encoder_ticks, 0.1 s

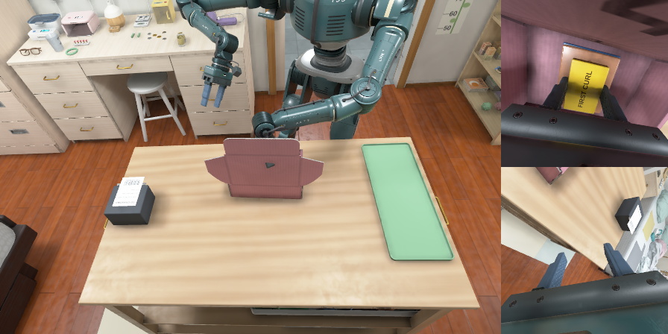R joints 81 63 -91 130 42 -74 -13, 473 -235 178, 64 -3 -77, 77 -4 64, 65. L joints 69 7 -78 57 63 -86 76, 563 40 44, 6 4 -100, 46 -89 -1, 54. Torso joints 433. Base. Camera 1095 396 867, -50 -39 -77, -53 84 -9
2969,2766,1014,3525,2531,1207,1898,65,2829,2123,1162,2696,2764,1074,2918,54,433,0,0,2048

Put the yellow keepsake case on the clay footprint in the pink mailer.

2969,2766,1015,3524,2532,1207,1897,65,2825,2124,1160,2698,2762,1078,2920,66,432,0,0,2048
